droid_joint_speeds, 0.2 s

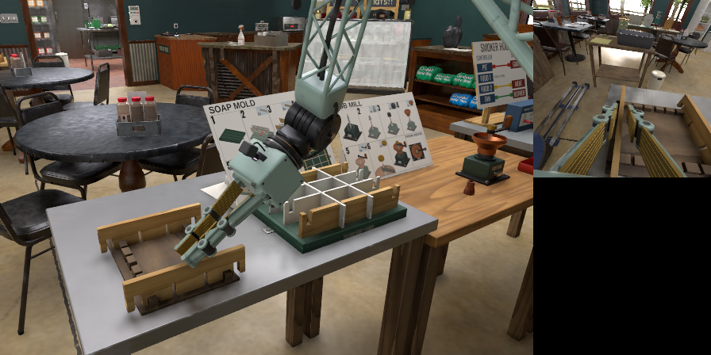R joints 14 48 109 61 61 25, 741 87 94, -1 80 -61, 100 1 0, 23. Torso joints 146. Base. Camera 117 307 510, 79 -48 -38, -52 -85 1

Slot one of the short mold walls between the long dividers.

[-0.03, 0.07, 0.01, 0.07, -0.05, -0.08, 0.87, 0.000, 0.000, 0.000, 0.00]
